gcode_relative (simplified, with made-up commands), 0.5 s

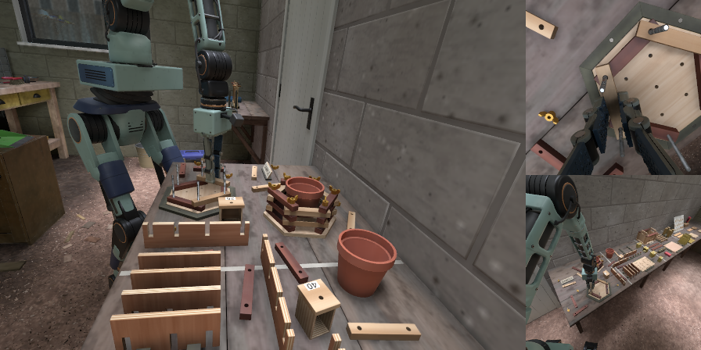R 470 -83 49, 0 0 -100, 16 -99 0, 16. Base. Camera 914 -596 334, -45 81 -38, 85 51 8

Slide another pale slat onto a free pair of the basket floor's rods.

G91 G1 X0.0 Y0.0 Z0.0 A0.0 B0.0 C0.0 S29.8
